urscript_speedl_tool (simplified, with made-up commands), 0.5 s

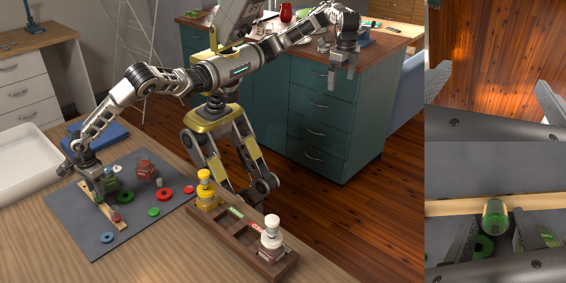R -475 815 949, -1 100 0, -77 0 63, 48. L 414 563 1166, 0 100 0, 76 0 65, 110. Base. Camera 894, -4 56 83, 100 8 0

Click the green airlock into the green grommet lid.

right: speedl(in_tool([0.000, 0.000, 0.000, 0.01, -0.01, 0.00]), a=5)
right: rq_move(199)
left: speedl(in_tool([0.000, 0.000, 0.000, 0.00, 0.00, 0.00]), a=5)
left: rq_move(0)
set_base([0.000, 0.000, 0.000])
